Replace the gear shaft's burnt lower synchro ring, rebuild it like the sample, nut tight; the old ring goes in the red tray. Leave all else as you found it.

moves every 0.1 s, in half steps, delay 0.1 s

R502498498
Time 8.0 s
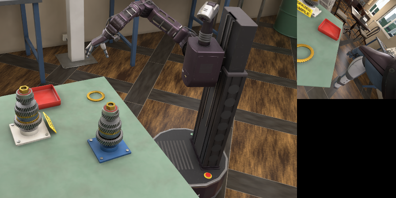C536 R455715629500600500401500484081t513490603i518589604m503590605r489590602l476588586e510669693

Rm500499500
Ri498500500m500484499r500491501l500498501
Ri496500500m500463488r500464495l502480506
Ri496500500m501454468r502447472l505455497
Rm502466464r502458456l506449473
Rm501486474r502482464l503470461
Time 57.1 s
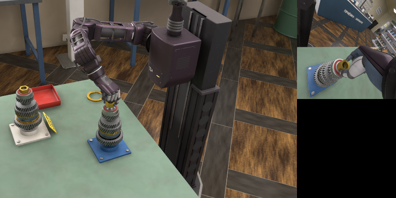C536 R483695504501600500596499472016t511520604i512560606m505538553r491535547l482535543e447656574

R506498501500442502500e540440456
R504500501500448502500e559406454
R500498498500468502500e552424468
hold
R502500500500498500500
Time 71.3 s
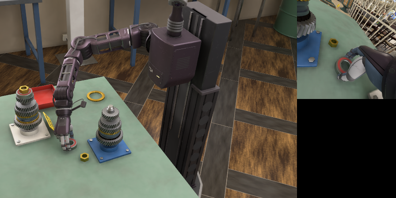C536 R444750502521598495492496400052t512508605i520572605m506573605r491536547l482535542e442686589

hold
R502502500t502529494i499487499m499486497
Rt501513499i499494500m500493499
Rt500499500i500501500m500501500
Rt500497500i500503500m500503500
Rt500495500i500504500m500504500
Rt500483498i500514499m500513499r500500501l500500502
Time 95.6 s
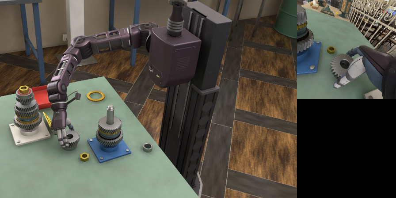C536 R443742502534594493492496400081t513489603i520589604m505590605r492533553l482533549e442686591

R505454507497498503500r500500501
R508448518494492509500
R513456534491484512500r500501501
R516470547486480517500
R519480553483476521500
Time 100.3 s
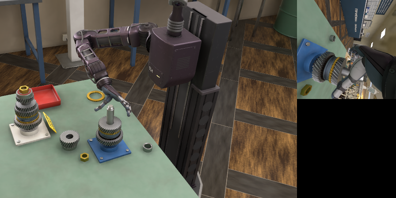C536 R484718513491561422599498486081t512472593i517605594m504606595r490606592l475602574e441687611

R494526452t500501501i500499501m500499501
R496524471t500504502i500496502m500498501
R499518487t501514507i500491505m500494503
Rt500499499i500501499m500501500
Rm500502499
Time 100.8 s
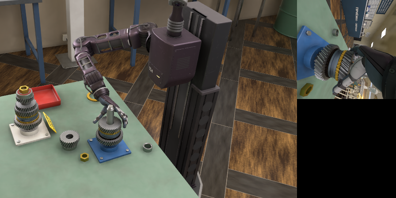C536 R483723504491561422599497486081t513480597i517600597m504602597r490605592l475601574e442692602

Rt500492496i500497503m500496504r500494504l501495505
Rt500495497i500490507m500488508r500488508l501489509
Ri500489507m500488507r500488508l501489509
Ri500487506m500487505r500488506l501490507
Ri500500499m500488502r500488503l501491506
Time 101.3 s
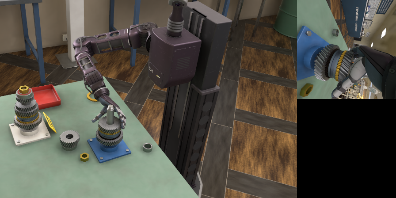C536 R483724504491561422599498486081t513473593i518594602m504592604r490594600l476591584e442692602

Ri500500499m500498500l500494504
Rt500508505i500494502r500498500l500499501
Rt500521510i500485505m500495501r500496501
Rt502535512i499477505m500489501r500493502
Rt502535508i499475504m500488501r500492502
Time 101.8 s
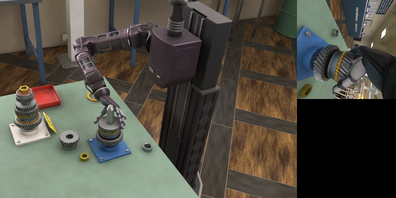C536 R484723504491561422599498486081t513484600i518589604m504588605r490587602l477585587e442692602

Rt501533505i499471504m500484501r500491501l500498501
Rt501533503i499469504m500479500l500496502
Rt501536501i499466502r501492501l500495503
Rm500480499r502492501
hold
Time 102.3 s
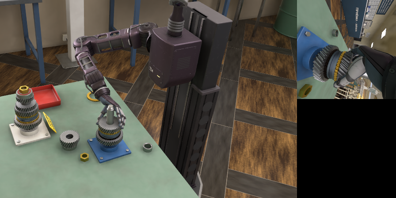C536 R484723505491561422599498487081t513491603i519588604m504587605r488582603l477580590e442691602

hold
R500504498493502503500t500535500i498464502m500478499r502495500
R500502498487500503500
R502498500483500504500
R504494501480500506500
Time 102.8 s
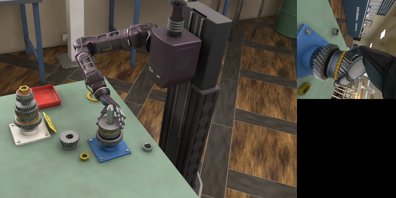C536 R483723504490556418599499487081t514492603i519590604m504588605r489581603l477579590e443693603

R504488501482500506500t499533500i498463502m499477499r502494500
R504480501487502503500
R502472500491502502500
R502464502494500501500t492532500i497462502r501495500
R503460503t491532500i497463502m500478500r499497500
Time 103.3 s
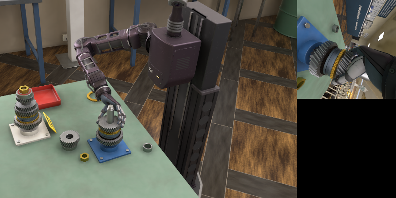C536 R483720504487547413599501486081t520492604i520590604m504588605r491576603l477579590e443694606

R503462503t490532500r499501500
R503474503t489532500r499504500
hold
Rt489532500i497462502m500478499r500498500
Rr500495500
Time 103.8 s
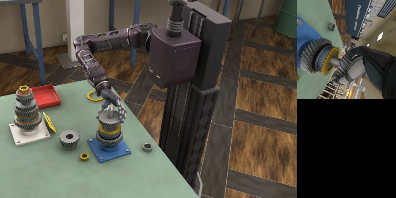C536 R483715504487546412599501486081t518492604i520590604m505588606r490578603l477579590e442691606

R502494500
R502484500r499503500
R502472500
R504466501498500502500
R504464501i497461501m500477499r500496500
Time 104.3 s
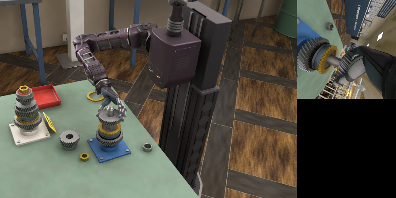C536 R483712504487546412599501486081t517492604i520590604m505588605r489577603l477579590e442690606

R503460503498500500500e493474503
R503460503498500500500
R503464503t491532500i496461501m500476499r500504500
R503464503498500502500
R502464502
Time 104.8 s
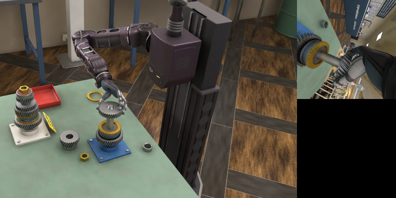C536 R483703504487545412599501486081t516492603i521589604m506588605r489576603l477579590e441685606

R502466502498500500500t492531500i496460501r500495500
R502466500
R502468500r500498500
R504466501r500505499
R502466500498502502500
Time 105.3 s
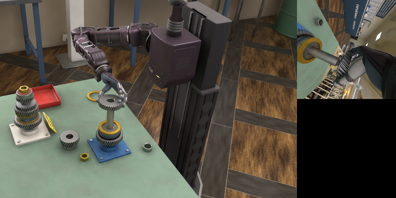C536 R483696505487544411599501486081t515492603i521589604m506588605r489573603l477579590e440681606

R494470501498508502500
R480476500500514500500t494531500r501500500
R462486498500524500500r500498500
R449494497500532500500
R443504498500536498500t495532500r500500501
